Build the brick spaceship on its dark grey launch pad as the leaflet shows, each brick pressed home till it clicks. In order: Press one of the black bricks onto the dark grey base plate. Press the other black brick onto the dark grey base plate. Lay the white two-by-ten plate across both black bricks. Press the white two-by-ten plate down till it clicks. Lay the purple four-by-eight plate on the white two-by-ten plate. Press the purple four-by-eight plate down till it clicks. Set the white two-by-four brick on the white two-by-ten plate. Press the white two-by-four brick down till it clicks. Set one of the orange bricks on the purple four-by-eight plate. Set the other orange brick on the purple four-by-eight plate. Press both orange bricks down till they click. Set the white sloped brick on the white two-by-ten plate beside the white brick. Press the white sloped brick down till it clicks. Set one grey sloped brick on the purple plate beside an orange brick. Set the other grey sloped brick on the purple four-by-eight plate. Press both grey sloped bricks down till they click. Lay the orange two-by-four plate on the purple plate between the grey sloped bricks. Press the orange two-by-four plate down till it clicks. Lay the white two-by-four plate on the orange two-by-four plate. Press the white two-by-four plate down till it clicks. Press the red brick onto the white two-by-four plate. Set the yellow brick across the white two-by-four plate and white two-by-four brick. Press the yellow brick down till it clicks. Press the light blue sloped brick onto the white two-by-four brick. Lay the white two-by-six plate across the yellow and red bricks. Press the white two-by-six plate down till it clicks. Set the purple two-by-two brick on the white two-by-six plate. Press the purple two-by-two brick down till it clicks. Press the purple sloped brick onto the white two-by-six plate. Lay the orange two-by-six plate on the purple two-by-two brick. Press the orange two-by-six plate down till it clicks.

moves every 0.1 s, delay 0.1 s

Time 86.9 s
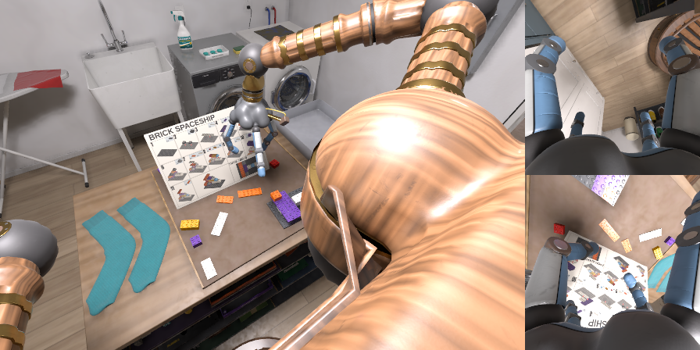C548 R484635407492599491404490475074t500453679i643500660m500547679r356500659e581530376 L322650224500600500565500576195t500610679i610500679m500390679r390500679e401591289 E450548

R471465523497506501500e478514517
R470470526497506501500e470507517
R467475528497506502500e464503517
R464482530497505502500e460507518
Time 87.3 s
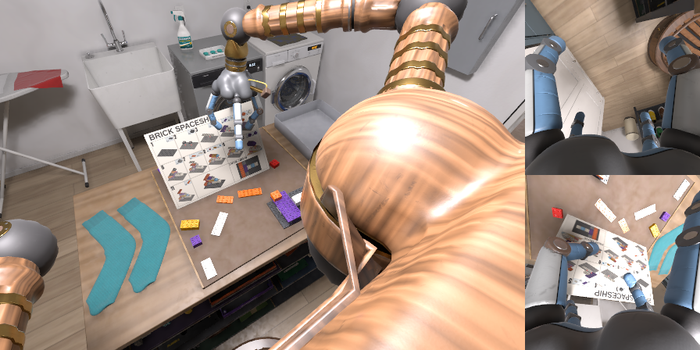C548 R471620418489599487402487485074t500453679i643500660m500547679r356500659e569533382 L322650224500600500565500576195t500610679i610500679m500390679r390500679e401591289 E450548

R463489532498505501500e456511519
R463496534498505501500e453516519
R464499535498505501500e450517517
R464502534498504502500e448519515
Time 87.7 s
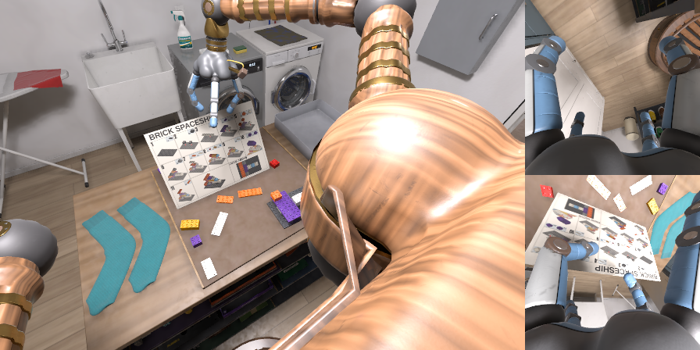C548 R454616433486597482401484493074t500453679i643500660m500547679r356500659e550538390 L322650223500600500565500576195t500610679i610500679m500390679r390500679e401591289 E450548

R463505534498504502500e444520512
R465510532498505501500
R466515530498506501500
R469526524498507501500
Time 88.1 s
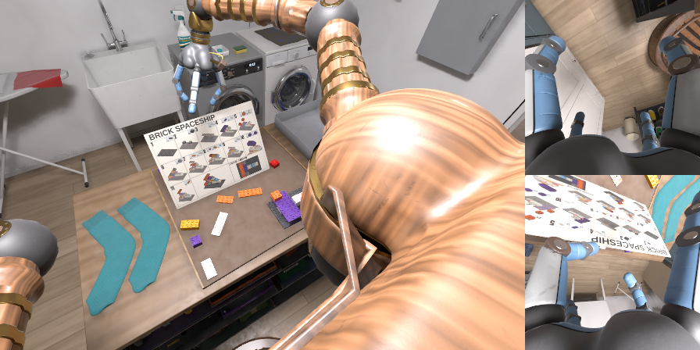C548 R438619448482596478402482501074t500453679i643500660m500547679r356500659e526548394 L322650223500600500565500576195t500610679i610500679m500390679r390500679e401591289 E450548

R473535516498507500500
R479536510498507500500e455528497
R486531505499506500500
R494519501500504500500
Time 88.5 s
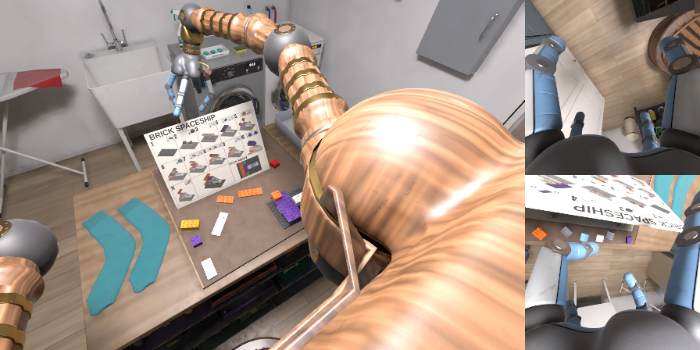C549 R427633455480594474402482512074t500453679i643500660m500547679r356500659e509560393 L322650223500600500565500576195t500610679i610500679m500390679r390500679e402591289 E450548

R499506498
hold
hold
hold
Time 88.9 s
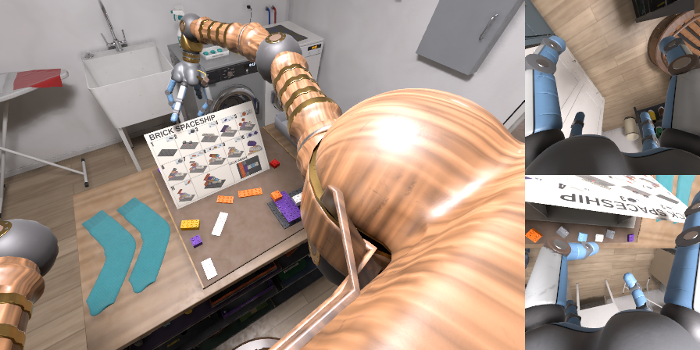C548 R426637456479594475403482514074t500453679i643500660m500547679r356500659e509561393 L322650223500600500565500576195t500610679i610500679m500390679r390500679e401591289 E450548

hold
hold
R500499497
hold
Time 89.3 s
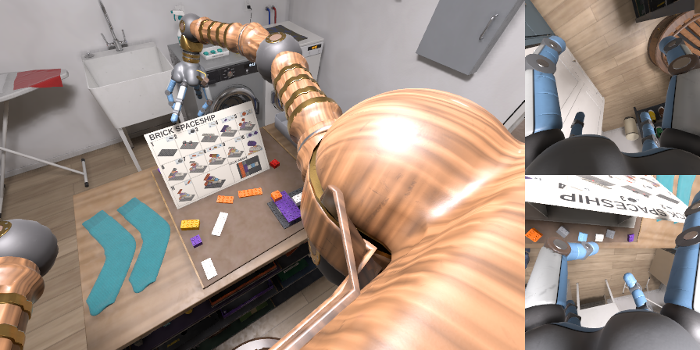C548 R426637456479595475403482514074t500453679i643500660m500547679r356500659e509561393 L322650223500600500565500576195t500610679i610500679m500390679r390500679e401591289 E450548

hold
R510497502502494501500t500502499i503500498m500497498r498500498
R521496507505487502500t500508491m500491490
R533495513507481503500t500511487m500488485
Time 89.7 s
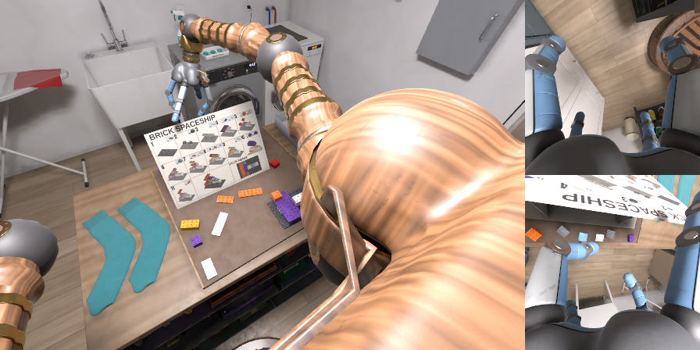C548 R429637457480595476402481508071t500454678i645500659m500545678r356500659e512561394 L322650223500600500565500576195t500610679i610500679m500390679r390500679e402591289 E450548

R540494517509476504500t500512487m500489487e516497502
R543493518510473504500t500509494m500501500
R543493518510472503500t500502499i498500502m500496500r499500499
R542495518509473503500t500495504i501500500m500499498r497500498
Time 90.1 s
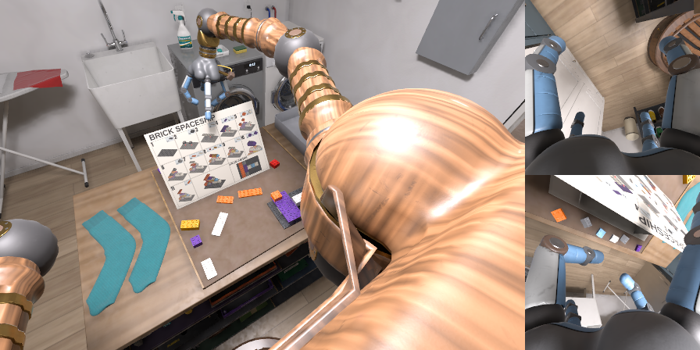C548 R446635466482597482408477468047t500469664i646500657m500536667r357500660e524559395 L322650223500600500565500576195t500610679i610500679m500390679r390500679e401591289 E450548

R541496519509473502500t500497499m500497496e510501501
R539499519509472502500t500501497m500498497e506500501
R535502519509473501500t500504496m500497499
R528508517508475500500t500504499
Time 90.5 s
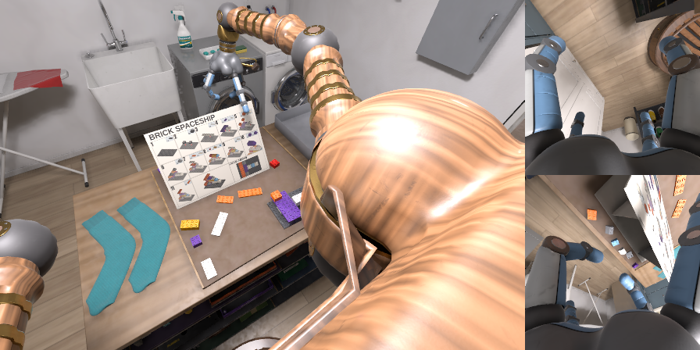C548 R464634475485598488431481430046t500467664i646500658m500532663r355500658e531558395 L322650223500600500565500576195t500610679i610500679m500390679r390500679e401591289 E450548

R518516515507477500500t500501500m500499499
R507528513507480499500t500503498i499500501m500491495r503500503
R497539509507483499500t500499500i501500499m500499500r500499500
R491545504506486499500t500501499i501500499m500498500r500499500e481525500
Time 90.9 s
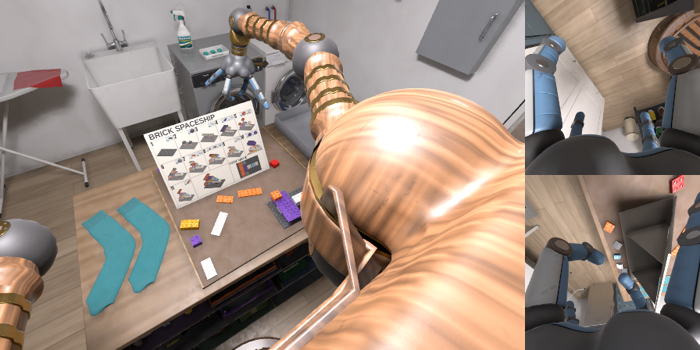C548 R470644483488599493459489410037t500470662i645500659m500526660r355500658e527566395 L322650223500600500565500576195t500610679i610500679m500390679r390500679e401591289 E450548

R490548499506490499500t500500501m500504503r499500499e483525499 Le501501501
R492548496505494498500e487528497
R496549494504496499500i502500498e487528497
R500552492503498499500m500501500e491530495
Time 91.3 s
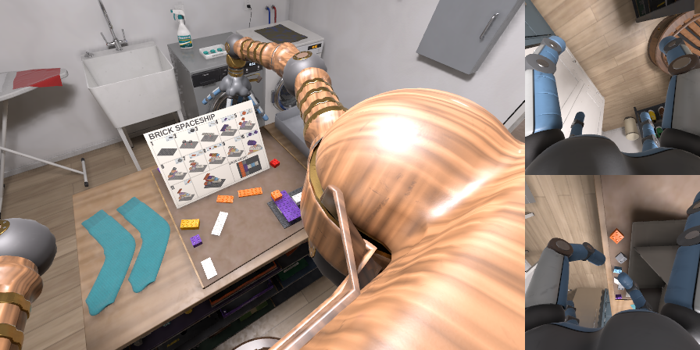C548 R467666483491600498472496404039t500470663i644500659m500529663r355500658e524577394 L322650223500600500565500576195t500610679i610500679m500390679r390500679e401591289 E450548

R503547493503500499500e494527495
R503537493503500499500
R503524495
R502511496
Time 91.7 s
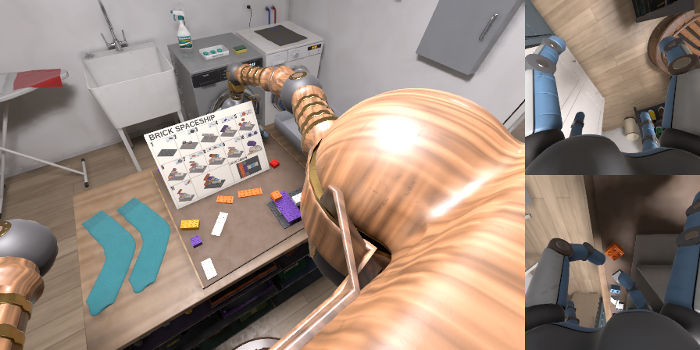C549 R468686482492600501474499403040t500470663i644500659m500529663r355500658e525586393 L322650223500600500565500576195t500610679i610500679m500390679r390500679e401591288 E450548

R501502497
hold
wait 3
R501497498
hold
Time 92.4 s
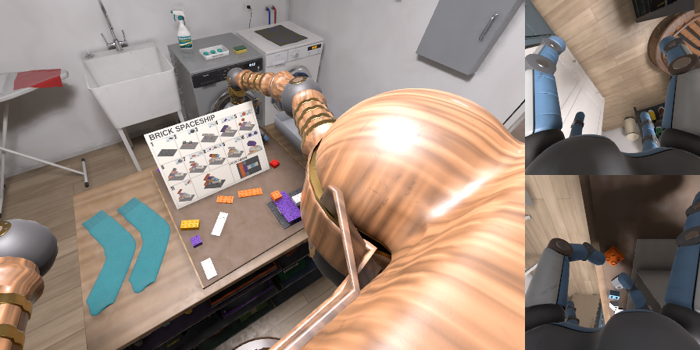C548 R468688482492600502474500404040t500470663i644500659m500529663r355500658e525586393 L322650223500600500565500576195t500610679i610500679m500390679r390500679e401591289 E450548

hold
hold
R500506497
R499514497
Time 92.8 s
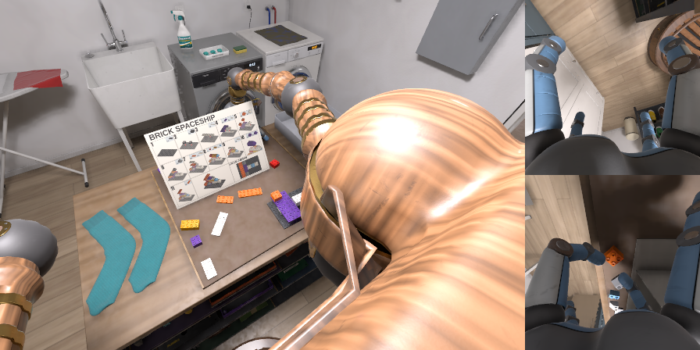C548 R468687482492600502474500404040t500470663i644500659m500529663r355500658e524587393 L322650223500600500565500576195t500610679i610500679m500390679r390500679e401591289 E450548

R499517497
R500514497501499500500
R501507497
hold
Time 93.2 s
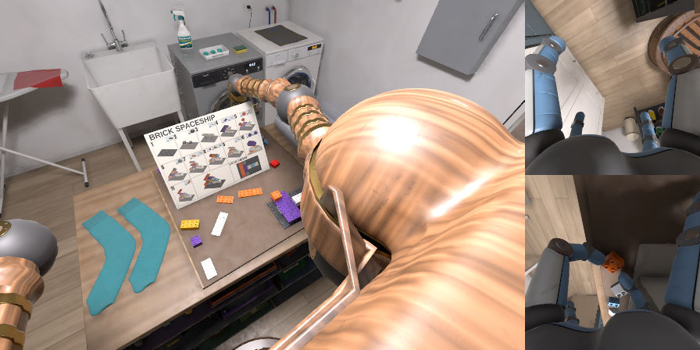C548 R468695481492600502475500403040t500470663i644500659m500529663r355500658e522592392 L322650223500600500565500576195t500610679i610500679m500390679r390500679e401591289 E450548

hold
R500498497t500503500i502500498m500497500
Rt500509500m500492500
Rt500512500m500488500
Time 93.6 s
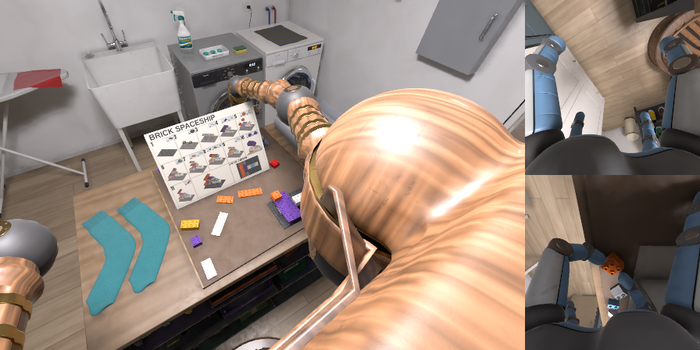C548 R468695481492600502475500403037t500472663i644500660m500528663r355500658e521591392 L322650223500600500565500576195t500610679i610500679m500390679r390500679e401591289 E450548

Rt500501499m500497499
Rt500503497i500500499m500493496r504500503
Ri499500501m500495496r506500505
Rt500505498i499500501m500494497r506500505
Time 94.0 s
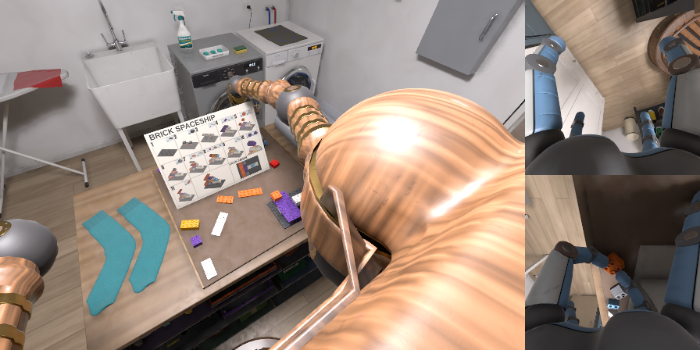C548 R468695481492600502475500403025t500477662i641500662m500522662r357500660e521591392 L322650223500600500565500576195t500610679i610500679m500390679r390500679e401591289 E450548

Ri500501500m500493496r505500504
Rt500505498i499500501m500492496r505500504
Rt500506497i498500501m500491495r505500504
Ri498500501m500490494r505500504
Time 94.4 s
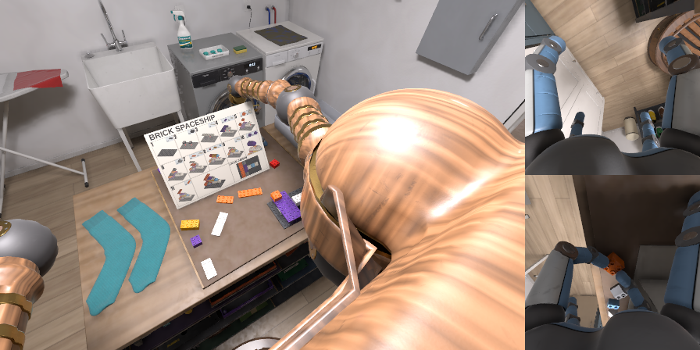C548 R468695481492600502475500403025t500478663i639500663m500522663r364500666e521591392 L322650223500600500565500576195t500610679i610500679m500390679r390500679e401591289 E450548

Rt500507496i498500501m500489493r504500503
Ri494500504m500488492r503500502
R501498498t500508495i492500505
R504490499500501500500i492500505m500487491r502500501
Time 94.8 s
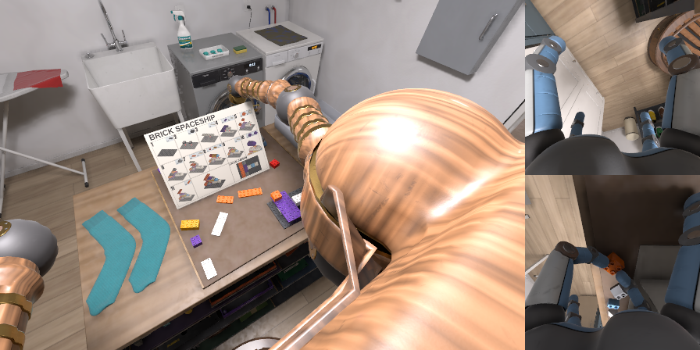C548 R468695482492600502475500403025t500478663i633500667m500522663r368500669e521591392 L322650223500600500565500576195t500610679i610500679m500390679r390500679e401591289 E450548

R510481502t500509494i495500504m500486491r503500502
R524474507500502500500i496500503m500485490r504500502
R536473511499504500500e508488502
R545473512499504500500t500510493i497500501m500484489r504500502e512488502
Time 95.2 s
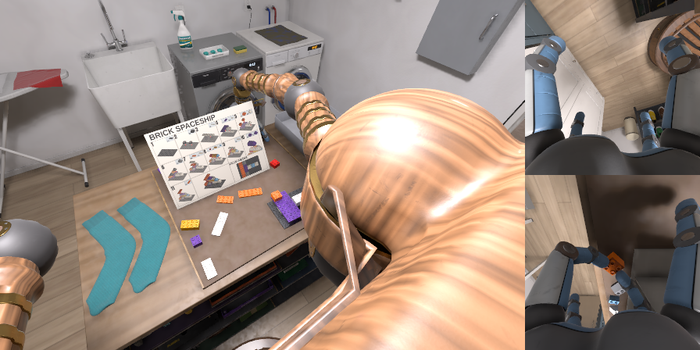C548 R478686485493600502471500404024t500478663i628500671m500522663r372500671e529586393 L322650223500600500565500576195t500610679i610500679m500390679r390500679e401591289 E450548

R547474510499503500500t500511492i497500502m500483488r503500502e517490500
R547475501499503501500i497500502r504500502e530488501
R545475491t500512491i496500502m500482487e543483498
R543478480500500500500m500481487r503500502
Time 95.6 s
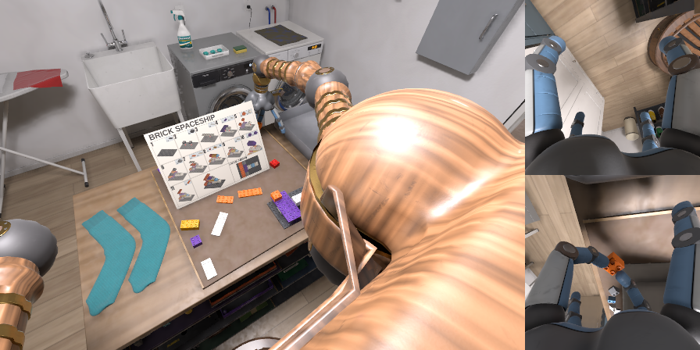C549 R498675487492600502467499406024t500478663i624500673m500522663r377500673e547578393 L322650223500600500565500576195t500610679i610500679m500390679r390500679e401591288 E450548

R540482469499498499500t500513491i497500501m500480486r503500502
R539487463499496500500t500513490i497500501m500480485r503500502e554486485
R539491462499495500500t500514489i497500502m500479484r504500502e551488482
R539494461499494500500e548491479
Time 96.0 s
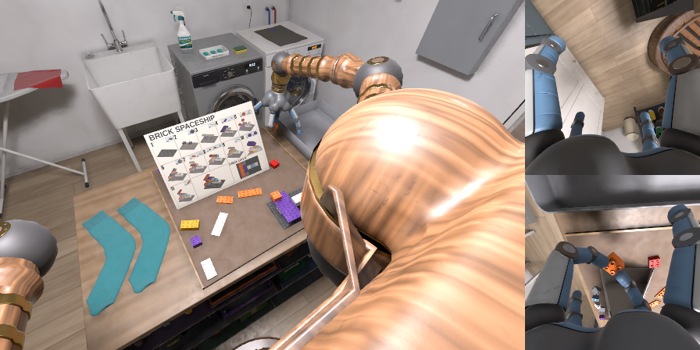C548 R516670473493600501472499404024t500478663i620500675m500522663r380500675e574570385 L322650223500600500565500576195t500610679i610500679m500390679r390500679e400591289 E450548

R538495460499494500500i497500502m500478484r503500501e545491477
R537495458499494500500e542492476
R535497457499493500500r502500501e540494474
R528499453499491500500e535493474
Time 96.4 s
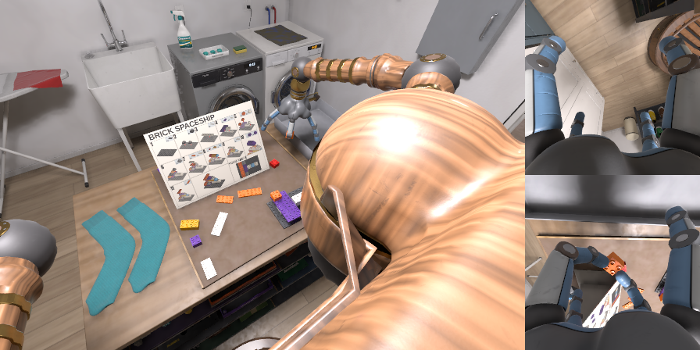C548 R532668455493600501481500402024t500478663i617500677m500522663r383500676e595565373 L321650223500600500565500576195t500610679i610500679m500390679r390500679e400591289 E450548

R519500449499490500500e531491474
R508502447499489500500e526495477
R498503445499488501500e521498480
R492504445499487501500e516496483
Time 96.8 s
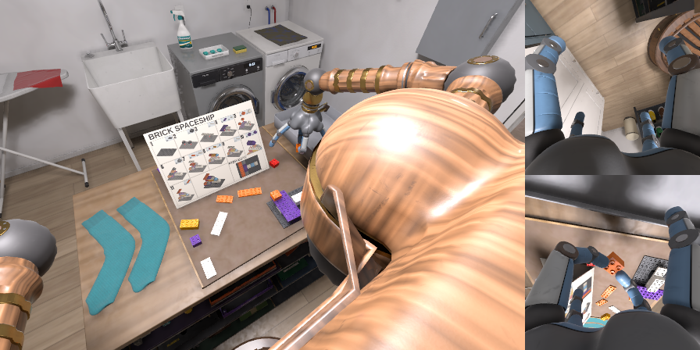C548 R536670432493600500498500400024t500478663i617500677m500522663r384500677e608562361 L321651224500600500565500576195t500610679i610500679m500390679r390500679e400592289 E450548

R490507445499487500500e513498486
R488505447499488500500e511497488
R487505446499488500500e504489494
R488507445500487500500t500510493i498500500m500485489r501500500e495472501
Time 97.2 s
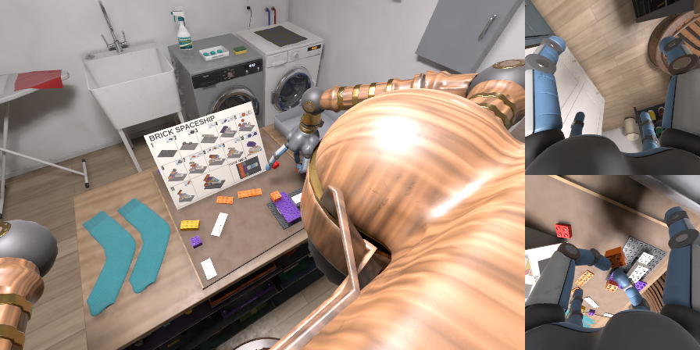C548 R531672408493600498517500401000t500489654i617500677m500506652r384500677e613557355 L321650224500600500565500576195t500610679i610500679m500390679r390500679e400592289 E450548

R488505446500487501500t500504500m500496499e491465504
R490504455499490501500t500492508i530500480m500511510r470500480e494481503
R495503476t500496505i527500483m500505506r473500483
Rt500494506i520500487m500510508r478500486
